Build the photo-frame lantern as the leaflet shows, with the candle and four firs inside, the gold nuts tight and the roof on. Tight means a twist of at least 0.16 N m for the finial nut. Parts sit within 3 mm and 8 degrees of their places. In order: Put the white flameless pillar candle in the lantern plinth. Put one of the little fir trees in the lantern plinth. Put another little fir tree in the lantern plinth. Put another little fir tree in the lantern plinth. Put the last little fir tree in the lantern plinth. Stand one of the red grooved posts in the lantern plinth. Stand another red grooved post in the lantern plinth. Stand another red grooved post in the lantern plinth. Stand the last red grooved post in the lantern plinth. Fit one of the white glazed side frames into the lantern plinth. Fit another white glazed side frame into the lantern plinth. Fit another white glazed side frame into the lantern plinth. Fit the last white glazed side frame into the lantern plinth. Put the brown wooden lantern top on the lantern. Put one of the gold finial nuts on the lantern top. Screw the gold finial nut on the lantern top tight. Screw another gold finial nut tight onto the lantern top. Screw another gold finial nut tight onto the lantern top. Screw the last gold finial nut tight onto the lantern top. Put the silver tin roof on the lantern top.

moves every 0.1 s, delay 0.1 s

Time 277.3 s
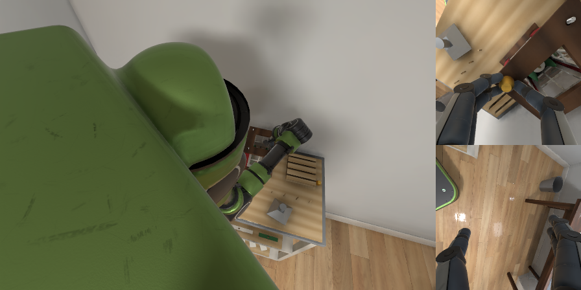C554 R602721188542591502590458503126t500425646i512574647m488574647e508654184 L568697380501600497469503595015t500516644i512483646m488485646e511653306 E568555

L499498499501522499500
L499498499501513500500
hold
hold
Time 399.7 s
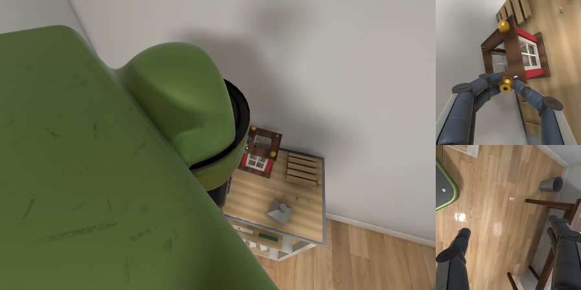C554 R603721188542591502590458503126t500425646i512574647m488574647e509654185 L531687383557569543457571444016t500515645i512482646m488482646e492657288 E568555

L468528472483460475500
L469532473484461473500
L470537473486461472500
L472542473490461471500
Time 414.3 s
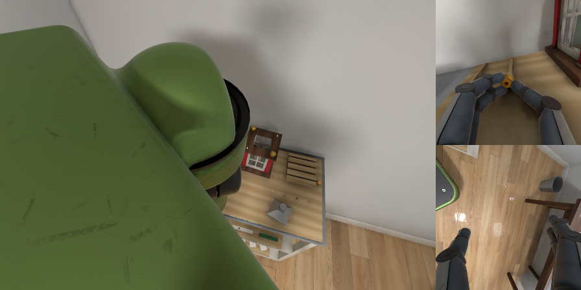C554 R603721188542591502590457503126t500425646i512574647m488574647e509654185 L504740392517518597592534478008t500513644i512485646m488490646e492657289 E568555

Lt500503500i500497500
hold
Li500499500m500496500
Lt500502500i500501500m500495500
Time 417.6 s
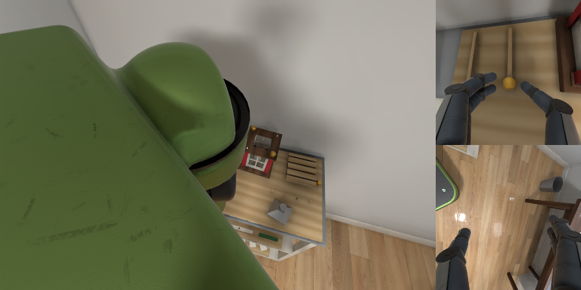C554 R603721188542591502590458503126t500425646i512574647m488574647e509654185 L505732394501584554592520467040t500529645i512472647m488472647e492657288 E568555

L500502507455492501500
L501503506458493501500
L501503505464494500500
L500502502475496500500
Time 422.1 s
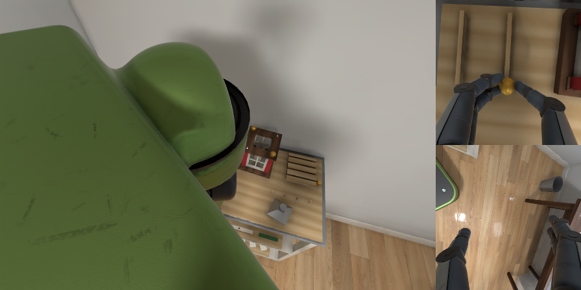C554 R603721188542591502590458503126t500425646i512574647m488574647e509654185 L505734396509590543595506469016t500517644i512484646m488485646e491656296 E568555

L498504498542503491500
L497505498540502492500
L498506498537502492500
L498507499534501493500
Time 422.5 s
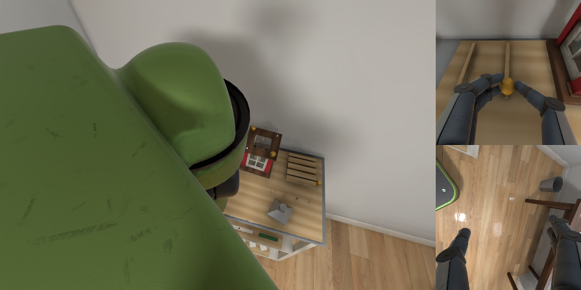C554 R603721188542591502590458503126t500425646i512574647m488574647e509654185 L506734396519560577595510469016t500517644i512484646m488485646e492657285 E568555

L498508499531501493500
L498507499527501494500
L498505500519501496500
L498501500
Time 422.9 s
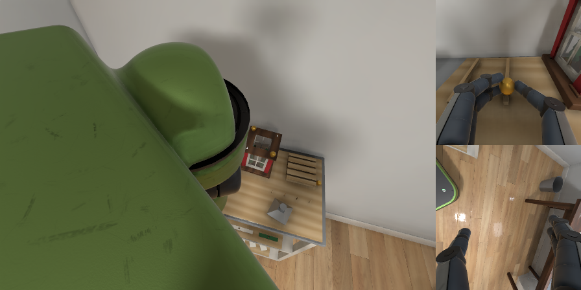C554 R603721188542591502590458503126t500425646i512574647m488574647e509654185 L505736396524529593595513472016t500517644i512484646m488485646e491657291 E568555

hold
hold
L500499499
hold
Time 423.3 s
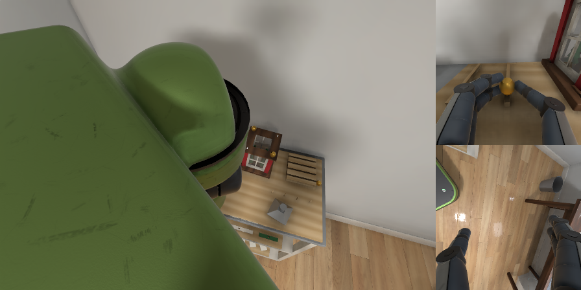C554 R603721188542591502590457503126t500425646i512574647m488574647e509654184 L505736396525520595595514472016t500517644i512484646m488485646e490656295 E568555

hold
L499504500
L499507500t500492498m500508497
L499509499t500493498
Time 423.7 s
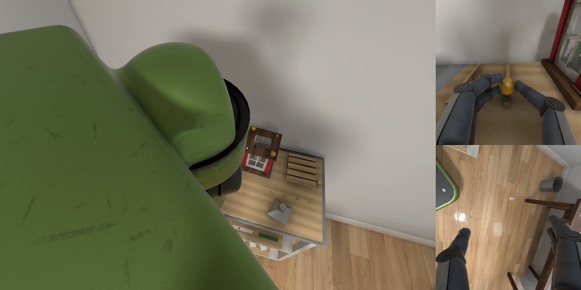C554 R603721188542591502590458503126t500425646i512574647m488574647e509654185 L505736396525520595595514472016t500517644i512484646m488485646e489656296 E568555

L500508499i500506498
L500505499m500507498
hold
L500501499
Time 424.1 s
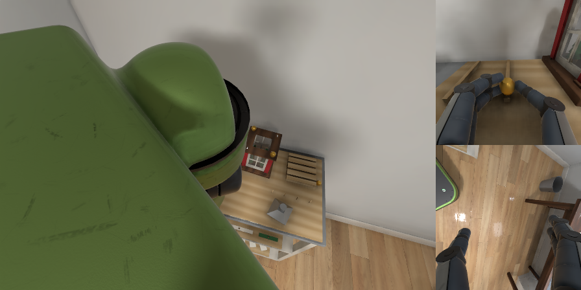C554 R603721188542591502590458503126t500425646i512574647m488574647e509654185 L505739396525520595595514472016t500518645i512484646m488485646e488656300 E568555

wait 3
Lt500496499i500503499m500504499
Lt500501500i500501500m500501500
Lt500502500i500499500m500498500
Li500498500
Li500499500
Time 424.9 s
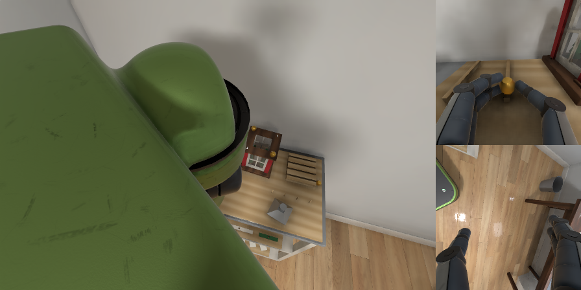C554 R603721188542591502590457503126t500425646i512574647m488574647e509654185 L505739397525520595595514472020t500520645i512482647m488483647e488656300 E568555

Lt500501500i500498500m500498500
Lt500502500i500497500m500497500
hold
Lt500501500
Lt500501500m500497500
Lt500504500i500496500m500494500
Lm500495500
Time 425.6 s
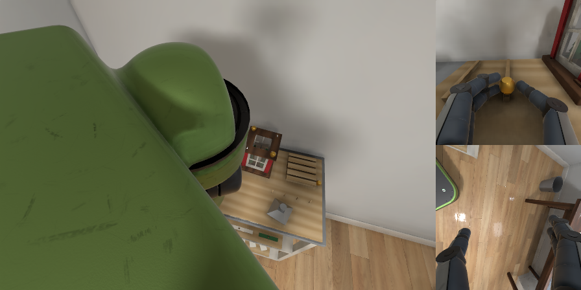C554 R603721188542591502590457503126t500425646i512574647m488574647e509654185 L505740396525520595595514472025t500522645i512479647m488479647e488656300 E568555

Lt500504500
hold
Lt500505501i500495500m500495500
Lt500504500i500496500
hold
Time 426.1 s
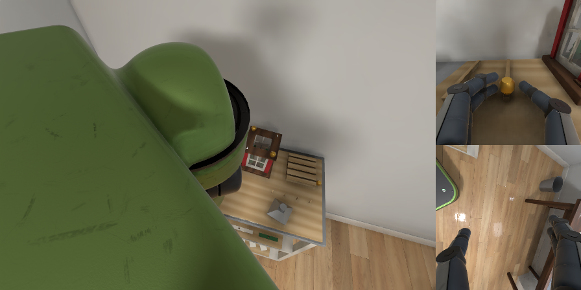C554 R603721188542591502590458503126t500425646i512574647m488574647e509654185 L505740396525520595595514472035t500527645i512475647m488475647e488656300 E568555

hold
Lt500501500
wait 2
L499491499
L499483500500500501500
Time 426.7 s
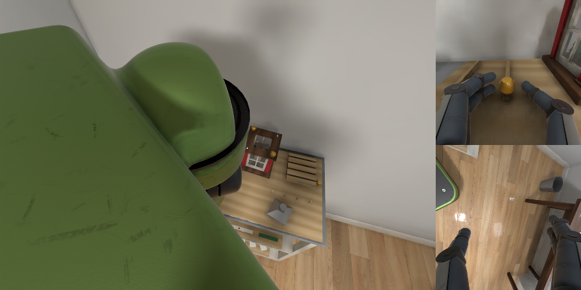C554 R603721188542591502590458503126t500425646i512574647m488574647e509654185 L505739396525520595595514472042t500530645i512471647m488471647e488656300 E568555

L499476499499504504500
L499474499497509509500m500501500
L499479496496517517500
L498486495495524524500i500501500
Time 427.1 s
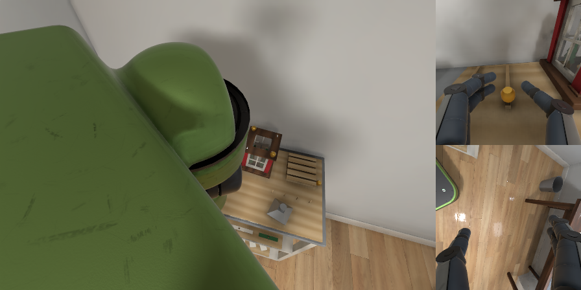C554 R603721188542591502590458503126t500425646i512574647m488574647e509654185 L505733396529523593593518467042t500530645i512471647m488471647e490657292 E568555

L498493493496529530500t500499500
L497497492498532533500m500501500
L497499492500534533500
L497499492502535532500
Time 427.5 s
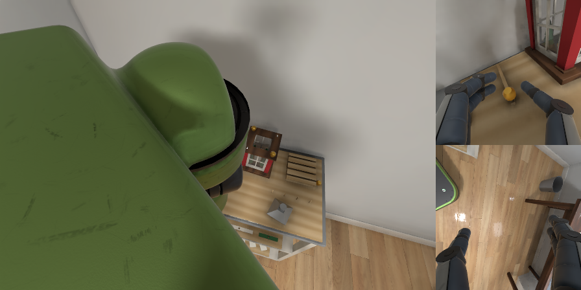C554 R603721188542591502590457503126t500425646i512574647m488574647e509654185 L505731394546538580569542441040t500529645i512472647m488472647e491657290 E568555

L497499493504537530500
L496499495504538529500i500501500m500501500
L495499498504540528500
L495500500503541527500
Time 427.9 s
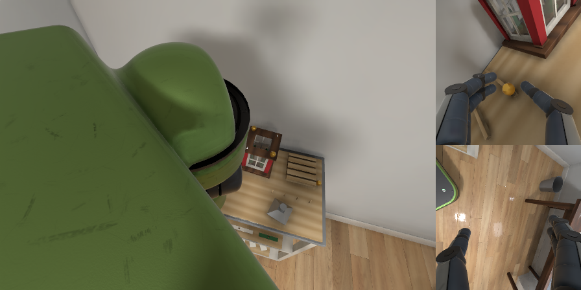C554 R603721188542591502590458503126t500425646i512574647m488574647e509654185 L505731392560552561524561424039t500529645i512473647m488472647e490657294 E568555

L496499503503541526500
L497499504502541525500
L498499506501541525500t500499500
L499499507501541526500
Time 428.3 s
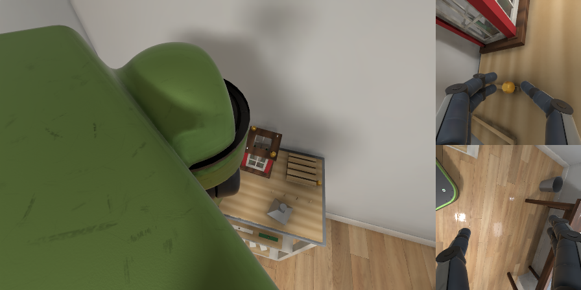C554 R603721188542591502590457503126t500425646i512574647m488574647e509654185 L504731392564568535472563428039t500529645i512473647m488473647e489655303 E568555

L500499508501540526500
L501499509501540527500
L502500509502540527500
L503500510503539528500
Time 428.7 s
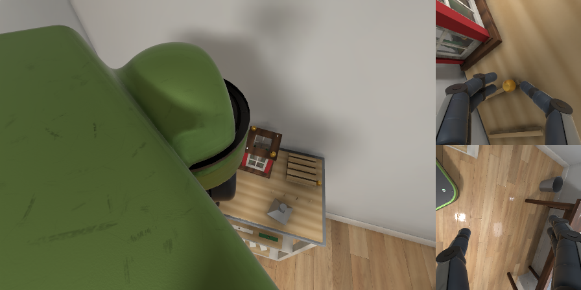C554 R603721188542591502590457503126t500425646i512574647m488574647e509654184 L503732393552585509428549451038t500528645i512473647m488473647e490653313 E568555

L503500509504539528500
L504501508505538528500
L504502506507538528500
L504503504509536527500
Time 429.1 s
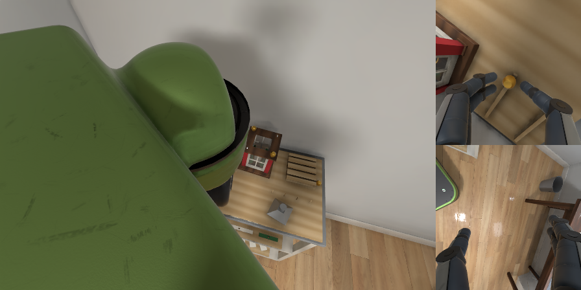C554 R603721188542591502590458503126t500425646i512574647m488574647e509654184 L504733396525597497404525489038t500528645i512473647m488473647e495652317 E568555

L502502502507527520500
L501501500
hold
hold
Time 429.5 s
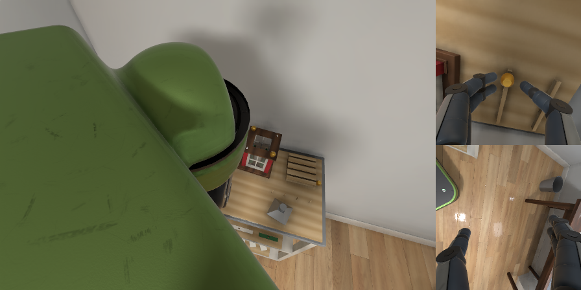C554 R602721188542591502590458503126t500425646i512574647m488574647e509654185 L504734398504600499402504517038t500528645i512473647m488473647e498652315 E568555

hold
hold
L499504499
L499509499
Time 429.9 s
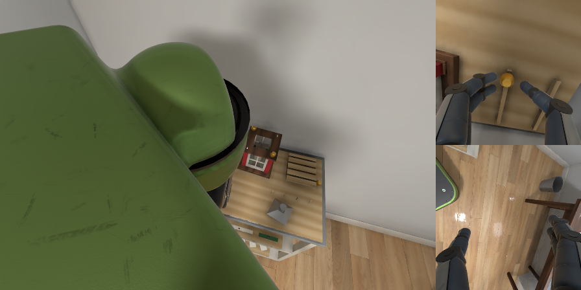C554 R603721188542591502590458503126t500425646i512574647m488574647e509654184 L504734397503600499402503518038t500528645i512473647m488473647e499652315 E568555

L499511499
L500510500
L500507499
hold
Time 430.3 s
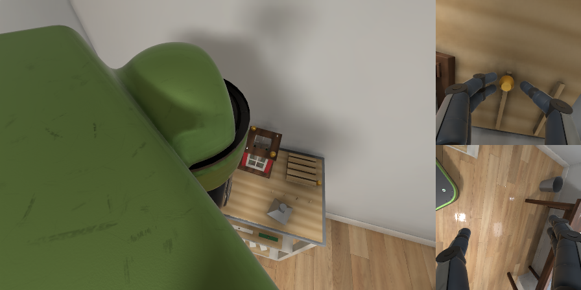C554 R603721188542591502590458503126t500425646i512574647m488574647e509654185 L504737398503600499402503518038t500528645i512473647m488473647e499652316 E568555

L499501498
Lt500496500i500504500m500505500
L499499499i500505500
Lt500496500i500505500m500506500
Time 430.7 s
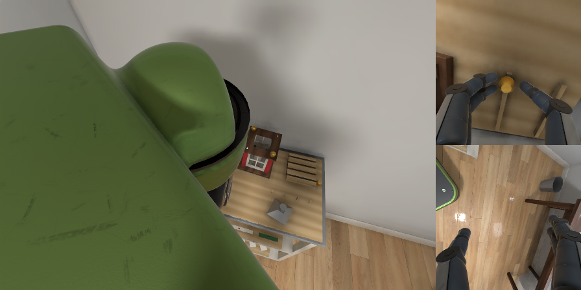C554 R603721188542591502590458503126t500425646i512574647m488574647e509654184 L504738397503600499402503518035t500527645i512475647m488475647e499652316 E568555

Lt500496500i500505500m500506500
Lt500496500i500505500m500506500
Lt500496500i500505500m500506500
Lt500496500i500505500m500506500
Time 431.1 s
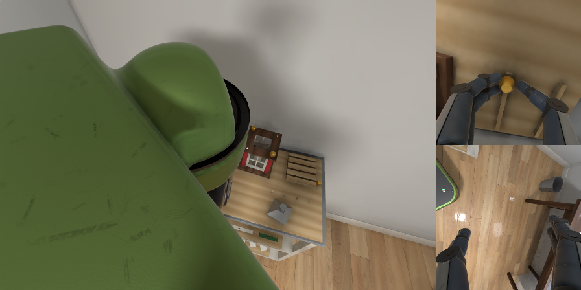C554 R603721188542591502590458503126t500425646i512574647m488574647e509654184 L504738398503600499402503518024t500522645i512480647m488481647e499652316 E568555

Lt500496500i500505500m500506500
Lt500501500i500505500m500506500
Lt500497499i500502499m500503499
Lt500492497i500505498m500506497
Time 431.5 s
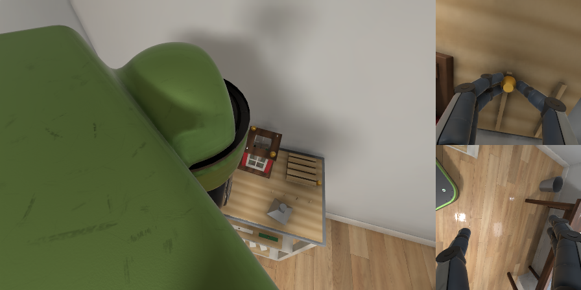C554 R603721188542591502590458503126t500425646i512574647m488574647e509654185 L504738398503600499402503518019t500521646i512484647m488486648e499652316 E568555

Lt500486495i500507497m500508496
Lt500486495i500508497m500509496
Li500509496m500510496
hold
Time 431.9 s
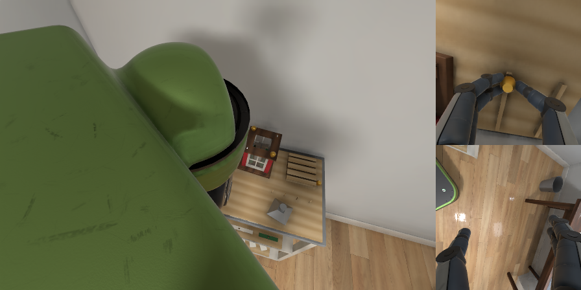C554 R603721188542591502590458503126t500425646i512574647m488574647e509654184 L504738398503600499402503518016t500518645i512484647m488486647e499652316 E568555

hold
L499489499
L500479499
L501465499
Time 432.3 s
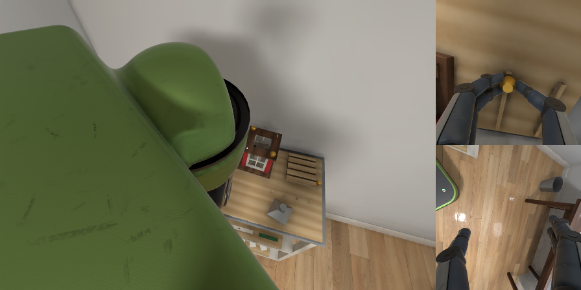C554 R603721188542591502590458503126t500425646i512574647m488574647e509654184 L504737398503600499402503518016t500518645i512484646m488486647e499652316 E568555

L504454500501500499500
L508444500
L514437501
L522434502
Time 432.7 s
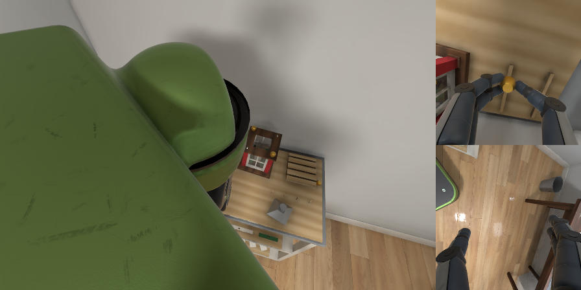C554 R603721188542591502590458503126t500425646i512574647m488574647e509654184 L505723398504600500402504518016t500518645i512484646m488486647e498653313 E568555

L531435504500501500500
L540441506
L549448507501501499500
L557457507501501499500
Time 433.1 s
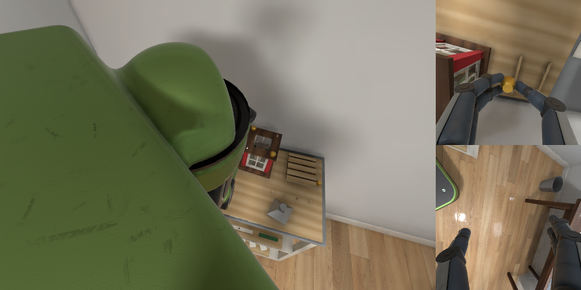C554 R603721188542591502590458503126t500425646i512574647m488574647e509654185 L515703400504600501402504519016t500518645i512484646m488486647e501653314 E568555

L563464507502502499500
L567471507502502499500
L569477507503502499500
L570481507502502498500
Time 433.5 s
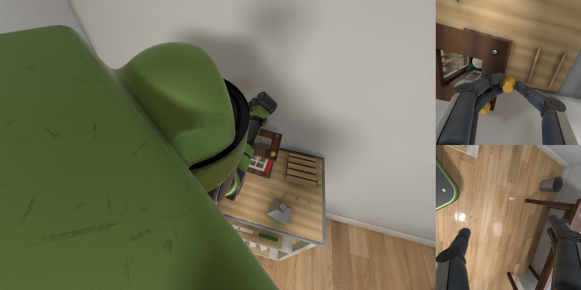C554 R602721188542591502590458503126t500425646i512574647m488574647e509654184 L535692402504600503402504520016t500518645i512484646m488486647e508649321 E568555

L571485508502502498500
L568488508
L565492508500500499500
L557495507499499500500
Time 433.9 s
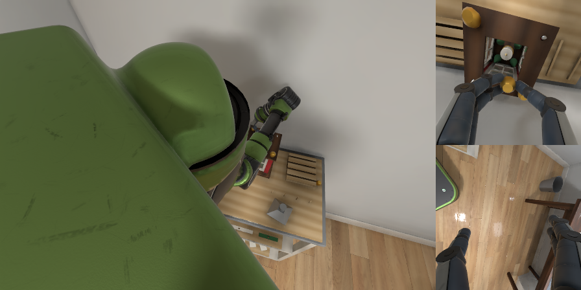C554 R602721188542591502590458503126t500425646i512574647m488574647e509654184 L557688405506600505403505522016t500518645i512484646m488486647e519643328 E568555

L550498506498498501500
L540501504497497501500
L531503503496497501500
L519503502497497501500
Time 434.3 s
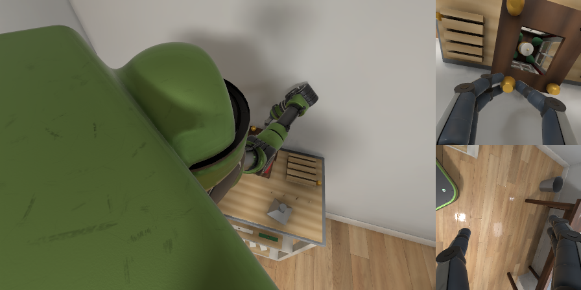C554 R602721188542591502590458503126t500425646i512574647m488574647e508654184 L572688407504600502402504520016t500518645i512485646m488486647e531634335 E568555

hold
hold
hold
hold
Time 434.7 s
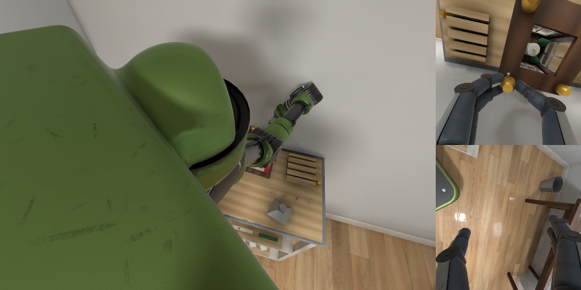C554 R602721188542591502590458503126t500425646i512574647m488574647e508653184 L576689408503600500402503518016t500518645i512485646m488486647e535628339 E568555

hold
L499505498t500485494i500511496m500513494
L499511497i500512496m500514494
L499514497t500484494
L500513497501500500500
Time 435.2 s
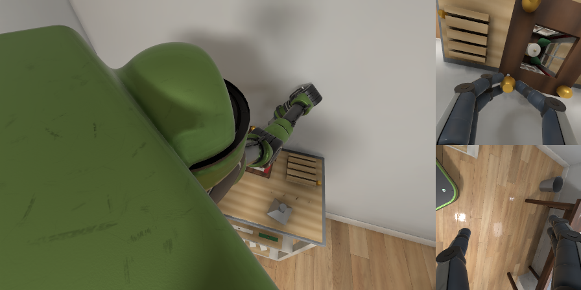C554 R602721188542591502590458503126t500425646i512574647m488574647e508654184 L576691407503600500402503518016t500518644i512485646m488486646e535628339 E568555

hold
hold
hold
hold
